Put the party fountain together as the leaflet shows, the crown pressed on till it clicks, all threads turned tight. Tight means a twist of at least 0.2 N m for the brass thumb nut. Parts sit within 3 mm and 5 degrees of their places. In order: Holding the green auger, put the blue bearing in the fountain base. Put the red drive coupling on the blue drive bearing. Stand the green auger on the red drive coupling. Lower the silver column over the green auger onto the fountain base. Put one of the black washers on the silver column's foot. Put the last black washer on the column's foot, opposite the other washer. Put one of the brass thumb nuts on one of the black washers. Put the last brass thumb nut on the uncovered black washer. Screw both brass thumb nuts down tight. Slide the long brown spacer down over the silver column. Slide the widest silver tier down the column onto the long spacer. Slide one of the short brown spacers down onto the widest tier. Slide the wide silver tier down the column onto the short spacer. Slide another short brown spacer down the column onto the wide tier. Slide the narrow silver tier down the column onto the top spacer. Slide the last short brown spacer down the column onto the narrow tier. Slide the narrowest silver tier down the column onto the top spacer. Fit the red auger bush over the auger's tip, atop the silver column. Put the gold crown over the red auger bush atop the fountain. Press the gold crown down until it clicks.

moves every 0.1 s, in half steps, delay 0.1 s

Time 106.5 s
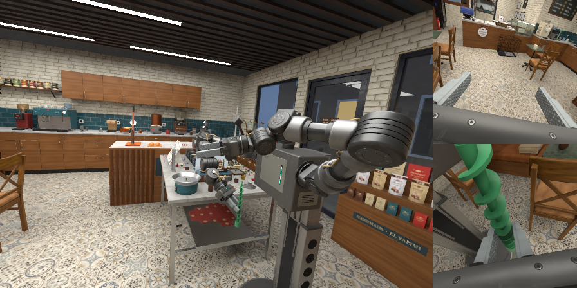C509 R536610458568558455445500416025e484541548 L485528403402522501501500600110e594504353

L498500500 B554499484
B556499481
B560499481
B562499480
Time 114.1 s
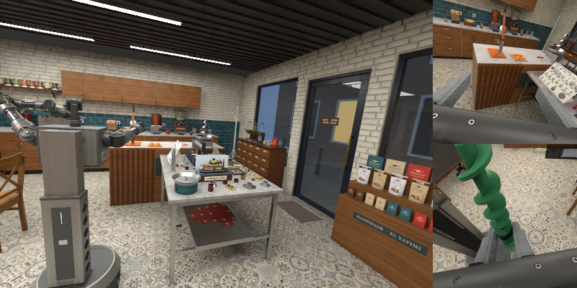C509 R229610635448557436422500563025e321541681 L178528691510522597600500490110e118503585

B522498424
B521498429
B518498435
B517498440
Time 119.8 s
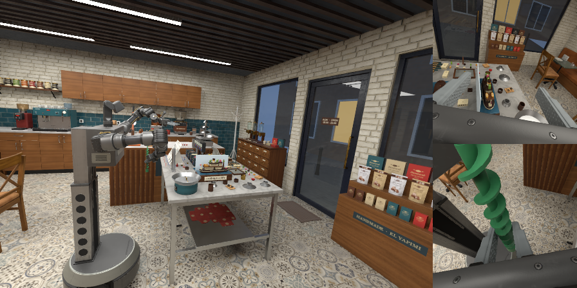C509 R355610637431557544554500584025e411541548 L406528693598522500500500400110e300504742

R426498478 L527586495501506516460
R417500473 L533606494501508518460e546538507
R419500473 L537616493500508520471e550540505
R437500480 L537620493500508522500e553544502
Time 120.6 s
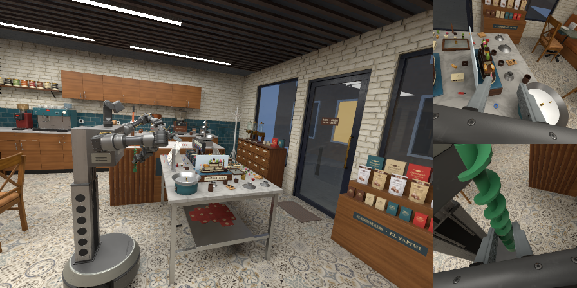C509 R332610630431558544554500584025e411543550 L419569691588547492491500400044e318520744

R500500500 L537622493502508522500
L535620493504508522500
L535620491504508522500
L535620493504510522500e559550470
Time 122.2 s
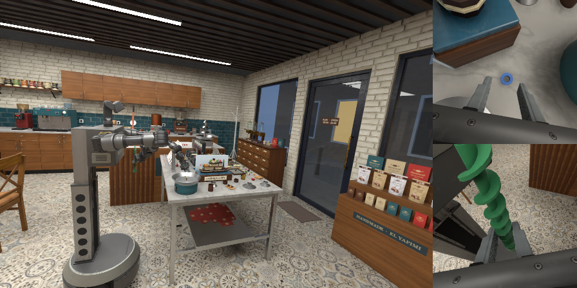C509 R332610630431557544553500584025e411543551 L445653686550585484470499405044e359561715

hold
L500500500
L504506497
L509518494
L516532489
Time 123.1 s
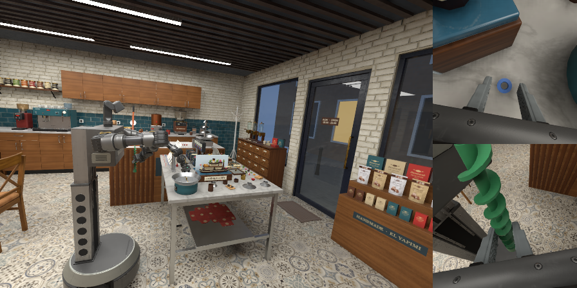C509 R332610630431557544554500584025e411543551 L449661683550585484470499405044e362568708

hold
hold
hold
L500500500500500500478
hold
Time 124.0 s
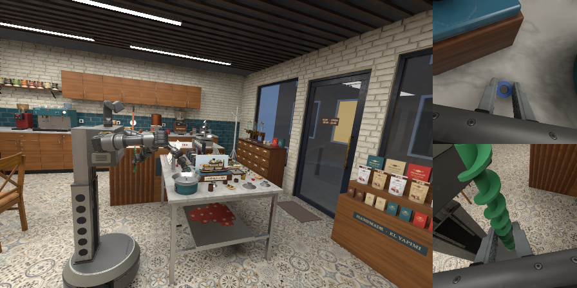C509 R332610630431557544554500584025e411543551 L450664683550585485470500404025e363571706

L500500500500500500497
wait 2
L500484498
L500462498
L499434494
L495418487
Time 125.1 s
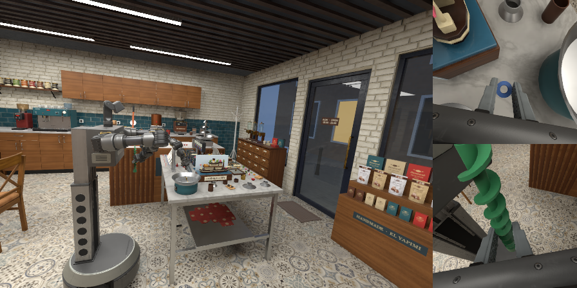C509 R332610630431557544553500584025e411543551 L448636674550585484470500405025e362549710

L494430397
L500458384
L504484373
L506496373
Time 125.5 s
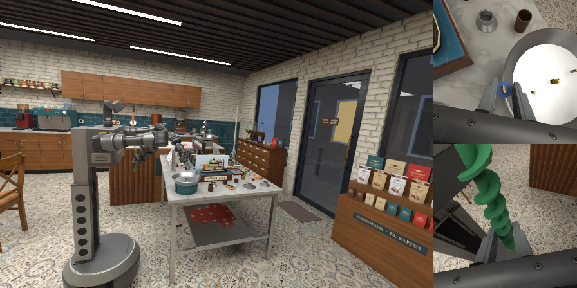C509 R332610630431557544553500584025e411543551 L447626655550585484469500405025e365542702

L503508381
L503510398
L502510424
L502508449
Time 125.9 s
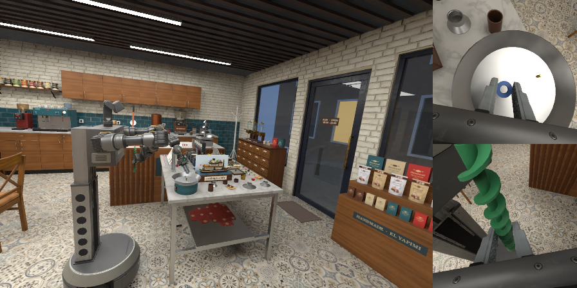C509 R332610630431557544553500584025e411543551 L448627632550585484469500405025e371544684

L502514477500500500500
L500520492
L500524500
L500522502e503510493
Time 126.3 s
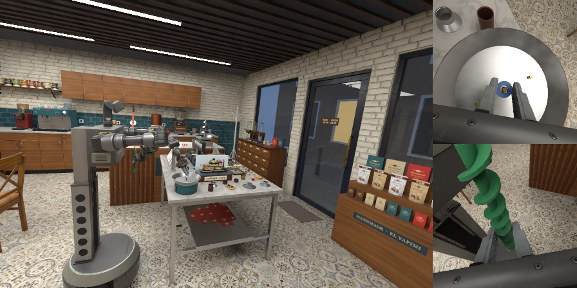C509 R332610630431557544554500584025e411543551 L448631627549585484469500405025e372547678

L498514502
hold
hold
hold
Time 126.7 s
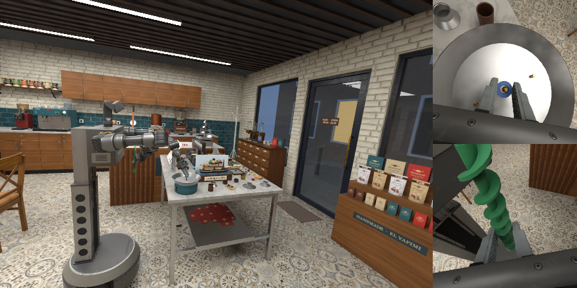C509 R332610630431557544554500584025e411543551 L448633627550585484469500405025e372548678

L500500500
L500498498
L498494492
L498494490
L498500492
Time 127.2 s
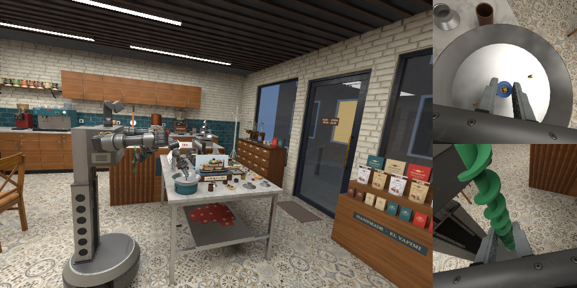C509 R332610630431557544554500584025e411543551 L448632627550585484469500405025e372548677

L500506498
hold
hold
hold
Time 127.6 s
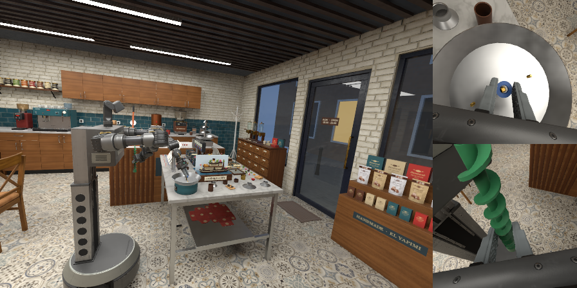C509 R332610630431557544554500584025e411543551 L448633626549585484469500405025e372549677

hold
L498504498
L498510498502502500500
L498514498
L500516500
L498520500
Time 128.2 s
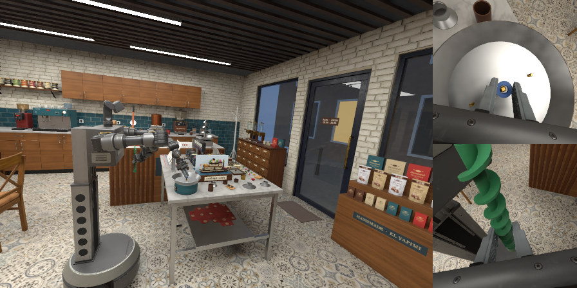C509 R332610630431557544554500584025e411543551 L447635626550585485469501405025e372549676

L498522500
L500520500
L500516500
L500510500
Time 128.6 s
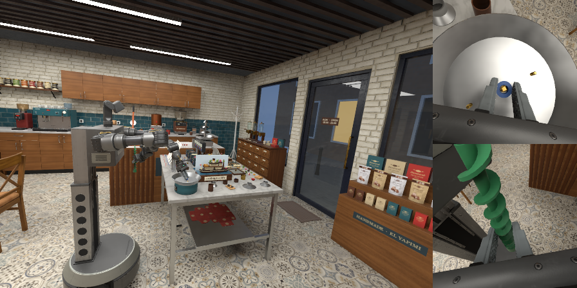C509 R332610630431557544554500584025e411543551 L447639626549586485469501405025e372552676

hold
hold
hold
R508498488 L500500500500500500520
R519494474
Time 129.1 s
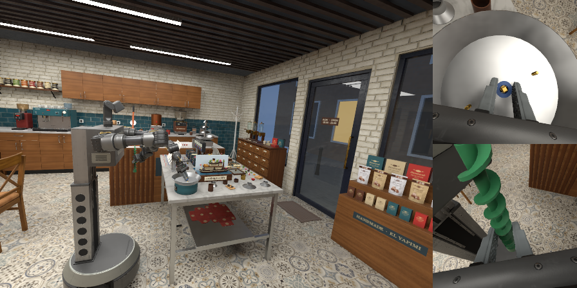C509 R332610630431557544554500584025e411543551 L447640626550585485469501405025e373554676

R538490452500498500500e500480435
R552488433e495474411 L498496498
R561484417500498500500e488474388 L496484501
R566482408500498500500e479474380 L492466502
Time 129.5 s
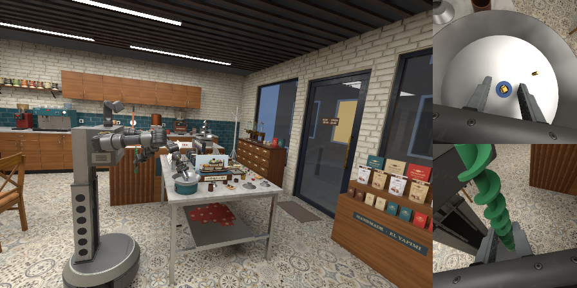C509 R339608621431557544553499585025e411540538 L447640626549586485469501405045e373553676

R568482401 L489448506
R566482402 L482438514500498500500
R566480400 L468448543500494500500
R563480402498500500500 L451468573498490500500
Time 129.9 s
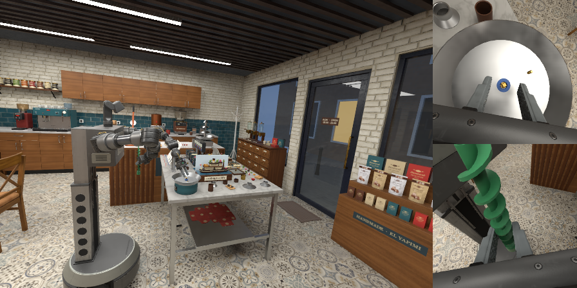C509 R352605602430557544553499585025e406536512 L445631627550585485469501405045e372546679

R556482412e453500403 L441484597498488500500
R549484425498502500500e457502423 L435490606500486500500e464472599
R536488444 L432496611500484500500e458474598
R523492463 L432500609500484500500
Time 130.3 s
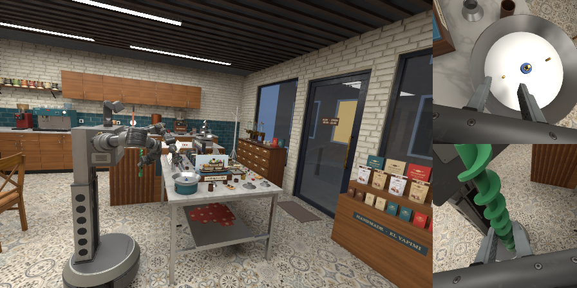C509 R364601583431557544553500584025e396535492 L434626645551585489477501403045e366540698

R513496481 L432504611500484500500
L432508613500486500500
L434510613498486500500
L434512611500486502500e431498587
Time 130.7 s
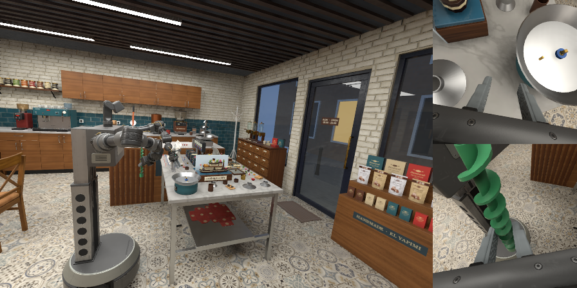C509 R368600578431557544554500584025e393534488 L421626667553585494488501401045e355538718

L433514609500484502500e428500581
L433514607500484500500e425506576
L433516609500484500500
L432516611500486500500
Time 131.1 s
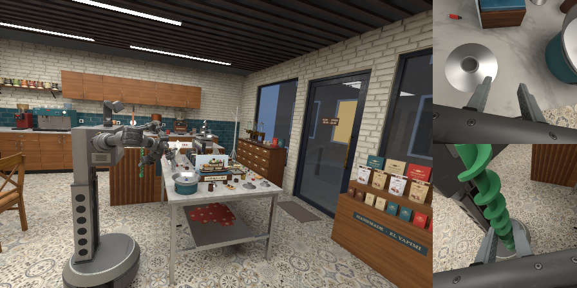C509 R368600578431557544554500584025e393534488 L407629689553585499498500400045e341538735

L433514609500486500500e394532575
R498500500 L435516608500486500500e389538568
L435516608500484500500e387536559
L436516610500484500500e391524546
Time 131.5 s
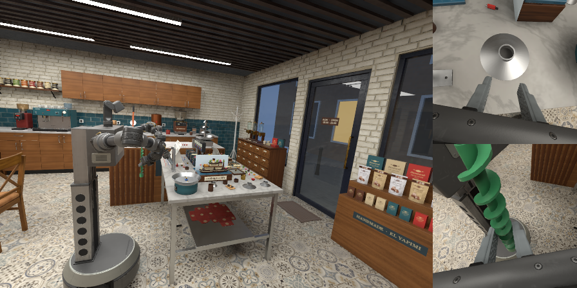C509 R367600579431557544554500584025e393534488 L394632712553585504508500400045e320544750

L436516610502484500500e391524537
L438518612500484498500e388534532
L440516613500484498500e391536525
L441520615500484500500e403530517
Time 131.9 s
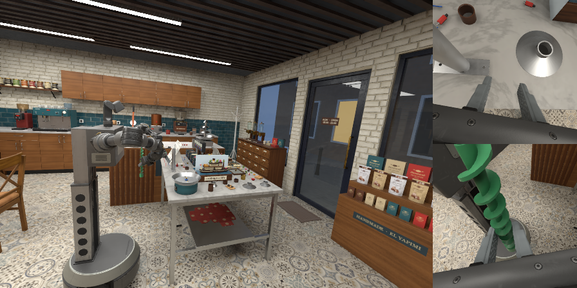C509 R367600578431557544554500584025e393534488 L381635734553584511520500402045e297550759

L449518618502482500500e420520507
L458520618502480498500e438512504
L475520621502478498500e464510503
L492520626502476498500
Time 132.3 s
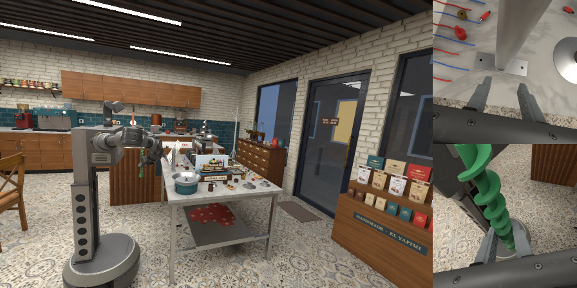C509 R367600578431557544554500584025e393535488 L371639758552584517531500405045e279555761

L518526623502474498500
L542528612502472498500
L561526594502472498500
L567522573502474500500
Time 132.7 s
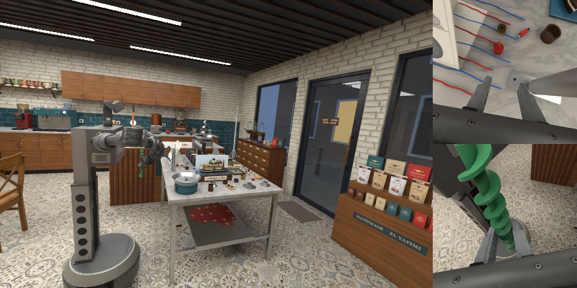C509 R367600579431557544554500584025e393534488 L373644783549583526548500412045e284557761

L558518546502480500500
L541512525502486500500
L520504510
hold
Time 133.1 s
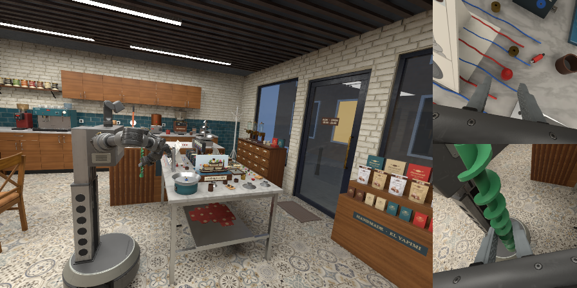C509 R368600578431557544554500584025e393534488 L384649794545583534560500420045e299560758

hold
L502500498
hold
hold
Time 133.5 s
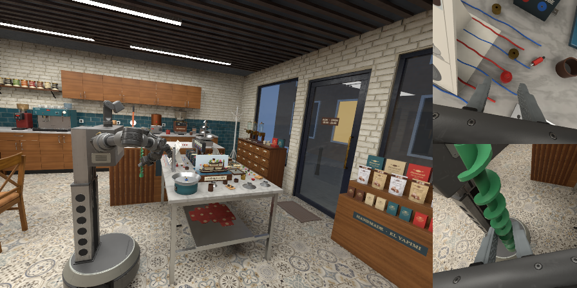C509 R367600578431557544554500584025e393534488 L385649795545583534561500421045e301560758

L507510505
L514522509
L523538514
L529548515
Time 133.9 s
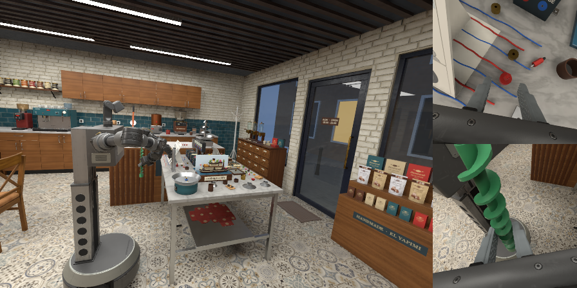C509 R367600578431557544554500584025e393534488 L386651796545583534561500421045e303561757

L525548512
L514540508
L505530505
L503524504
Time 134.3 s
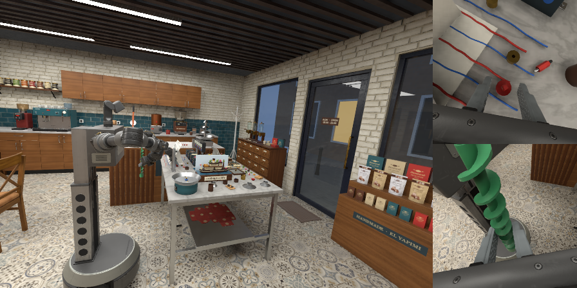C509 R368600578431557544554500584025e393534488 L391660798544583534561500421045e311568754

L500514502
hold
hold
L500500498500500500470
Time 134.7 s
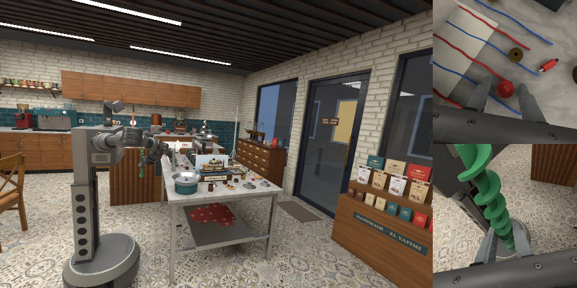C509 R367600578431557544554500584025e393534488 L391664799545583534561500421045e313571753

L500500500
hold
hold
hold
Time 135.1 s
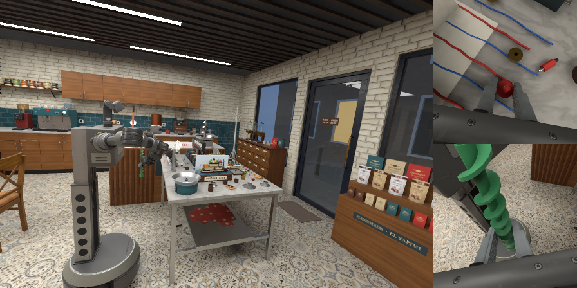C509 R367600578431557544554500584025e393534488 L391664798545583534561500421026e313571753

hold
L500484500e498482502
L496466499
L480448492500506500500
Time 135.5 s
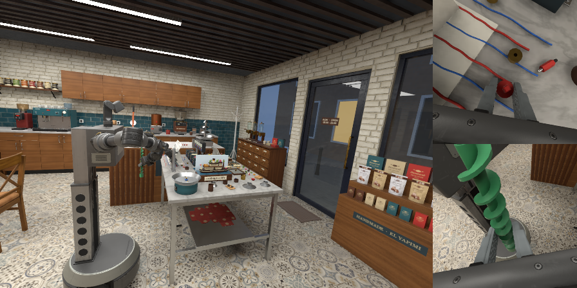C509 R367600579431557544554500584025e393534488 L391662799545583534561500421026e313570753

L459444479500516500500
L436448455500528500500
L423458429498534500500
L430466403498534500500
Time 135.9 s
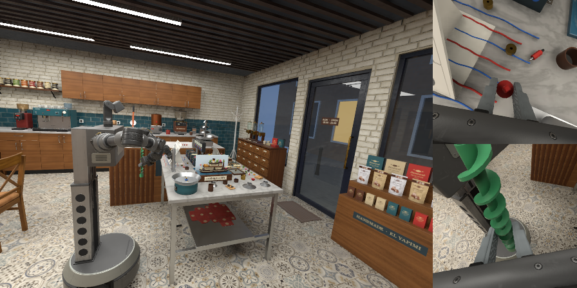C509 R367600578431557544554500584025e393534488 L382651792549582529550501413026e300561758

L448468390498530500500
L472468377498526500500
L490470374498524500500
L512472373498522500500e506486501
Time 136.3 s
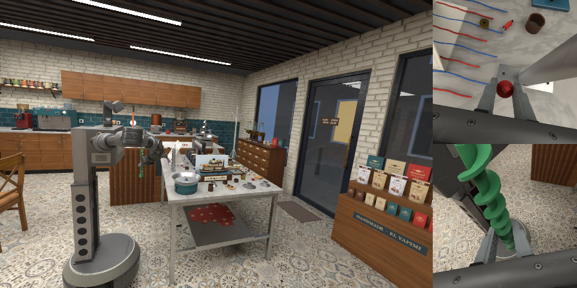C509 R367600578431557544554500584025e393534488 L373644770554582518532500405026e281557761

L527474377498520500500e535484501
L542476378500520500500e558482497
L549480383500518500500
L555478385500518500500
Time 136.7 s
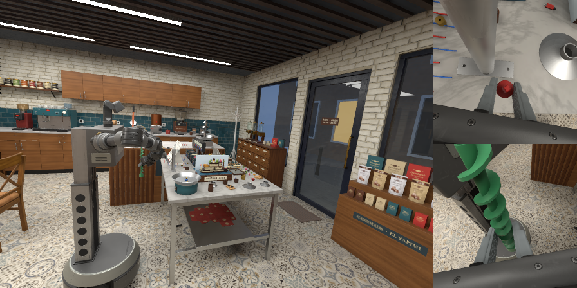C509 R367600578431557544554500584025e393534488 L378639745556582510518500402026e286554760

L558480387500516500500
L561480386500516500500e605480474
L563480386498516500500e610478467
L564480390498516500500e608476459
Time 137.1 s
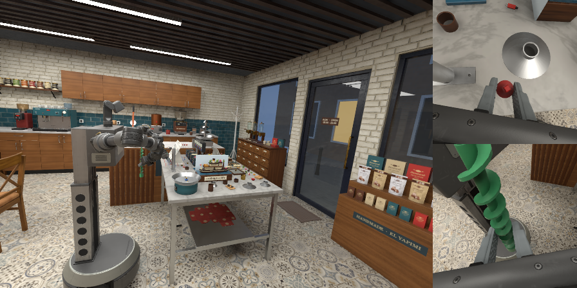C509 R367600579431557544554500584025e393534488 L390635722557582504507500400026e304551757

L564482390500516500500
L565480392500516500500
L567480391500516500500
L565482392500514500500
